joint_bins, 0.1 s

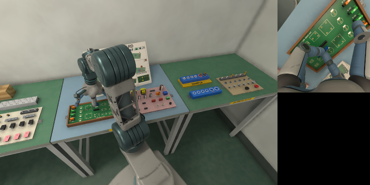R joints 4 -2 6 118 -11 54 29, 558 19 842, 4 11 -99, 92 -38 0, 0, tips 0 -9 153, 98 0 155, 0 4 152, -97 0 156. Torso joints 462. Base. Head -37 45. Camera 5 115 1436, 56 -42 -71, -60 -80 0

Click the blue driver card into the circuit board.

128 128 130 129 129 125 127 0 128 128 128 128 128 128 128 128 128 128 128 128 128 128 128 128 128 128
